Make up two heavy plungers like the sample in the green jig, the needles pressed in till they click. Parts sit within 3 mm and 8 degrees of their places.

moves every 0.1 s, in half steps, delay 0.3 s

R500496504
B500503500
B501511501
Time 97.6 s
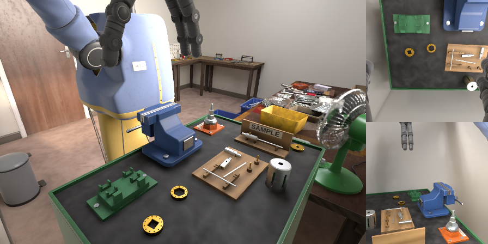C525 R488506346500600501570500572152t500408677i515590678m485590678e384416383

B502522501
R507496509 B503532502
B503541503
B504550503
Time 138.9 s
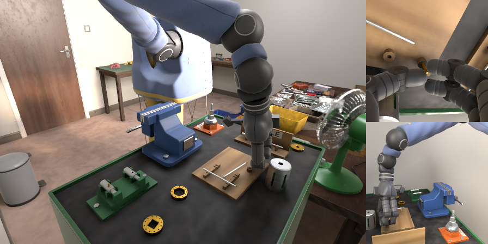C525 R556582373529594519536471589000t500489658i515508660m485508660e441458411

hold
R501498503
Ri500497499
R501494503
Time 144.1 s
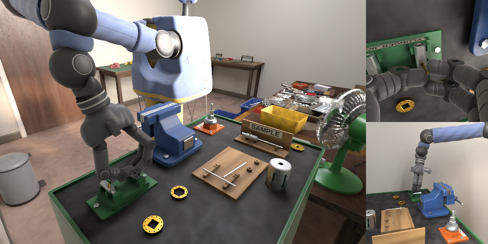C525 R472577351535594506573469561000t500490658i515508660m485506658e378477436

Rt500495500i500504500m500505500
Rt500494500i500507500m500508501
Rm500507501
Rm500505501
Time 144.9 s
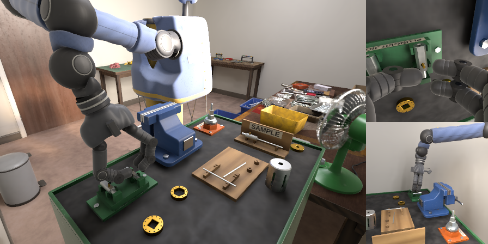C525 R472577351535594505573469561011t500482658i515516660m485516659e378477436

hold
hold
hold
R501486503
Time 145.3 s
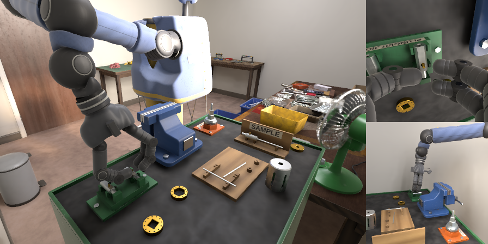C525 R472577351535594505573469561012t500482659i515517660m485517660e378477436

R502472504
R516452505
R534440506501500503500
R544452508501498505500e531494474
R549472508501496505500e540494468
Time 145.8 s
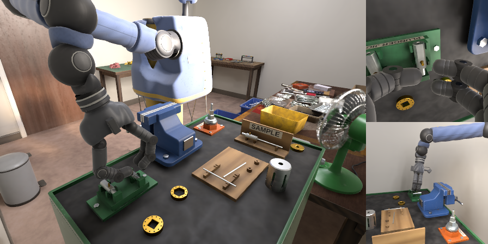C525 R472575351535594505573469561012t500482659i515517660m485517660e379476437

R548484505501494505500e548480470
R550482506500494507500e555460477
R553482508500496507500e568436482
R559486509502494508500e585418485
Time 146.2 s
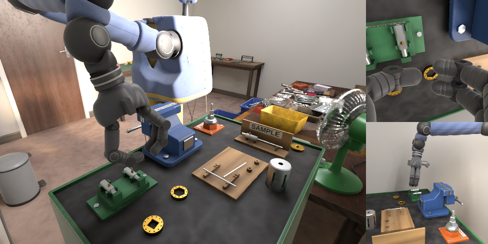C525 R481566351532595506573471562012t500482659i515517660m485517660e385472433

R564492510501494510500e597416485
R567496509501494510500e597430485
R574500509501492510500e598452479
R581506508501492510500e605470471
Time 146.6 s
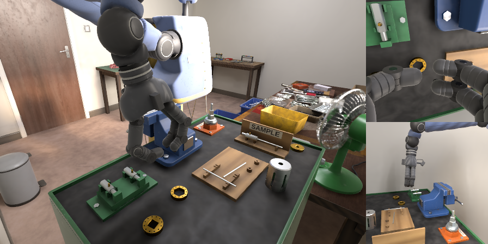C525 R492563352525596509572475564012t500482659i515517660m485517660e400457429

R585514509501492510500e601488467
R577530508e576514461
R563544507501498503500e555530463
R535542507
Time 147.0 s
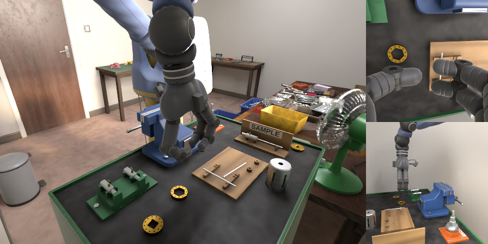C525 R508564353516598511571481568012t500482659i515517660m485517660e423444425

R513530505
R502510504
R500500504
hold
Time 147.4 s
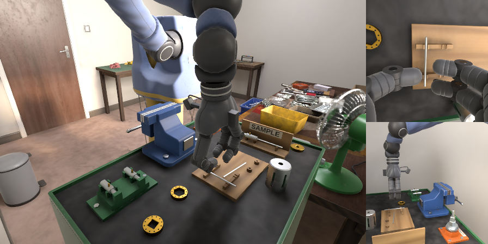C525 R522573354511599513570483570012t500482659i515517660m485517660e436447419

hold
R499500502497500501500
R500504504496500502500
R501504505494500506500
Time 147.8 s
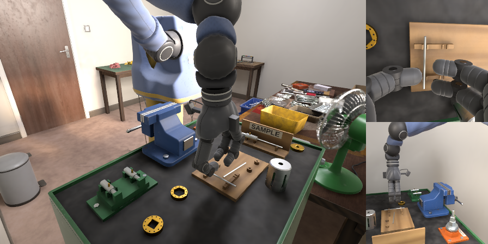C525 R522575354512598512570483570012t500482659i515517660m485517660e436448418

R503506506490498508500
R503506506489498510500
R503508506489498510500
R501512505489498510500
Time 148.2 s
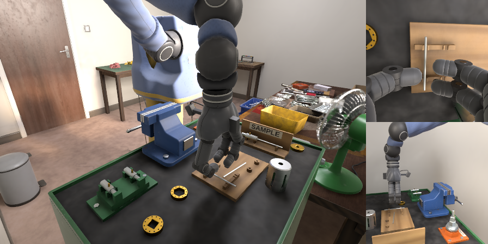C525 R522576354510599510570486570012t500482659i515517660m485517660e437448418

R501514505490498508500
R501518505494498506500
R501520503
R499518502
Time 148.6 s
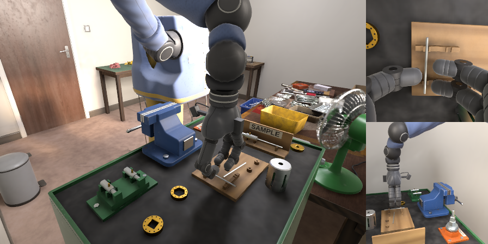C525 R523578355503600503569495572012t500482659i515517660m485517660e442445419

R499510502t500505500i500496500m500496500
R500504504i500495500m500495500
Rt500505500i500495500m500495500
Rt500504500i500495500m500495500
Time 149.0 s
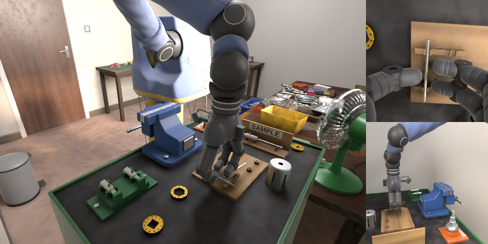C525 R523584355500600500569500573012t500482659i515517660m485517660e445446417

Rt500504500i500495500m500495500
R499496502t500504500i500495500m500495500
Rt500500499i500500499m500500499
R501490503t500501497i500499498m500499498
